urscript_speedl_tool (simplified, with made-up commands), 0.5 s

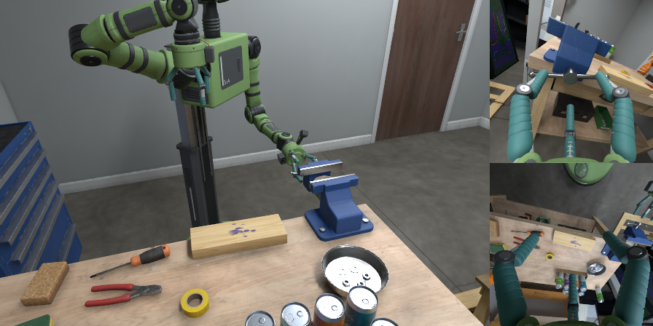R -148 273 838, 0 100 0, 52 0 86, 102. L 185 591 974, 21 0 -98, -64 -76 -14, 81. Camera 1519, -2 49 87, 100 5 0

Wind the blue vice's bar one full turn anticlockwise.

right: speedl(in_tool([0.000, 0.000, 0.000, 0.00, 0.00, 0.00]), a=5)
right: rq_move(0)
left: speedl(in_tool([-0.001, 0.000, 0.031, 0.00, 0.02, 0.02]), a=5)
left: rq_move(52)
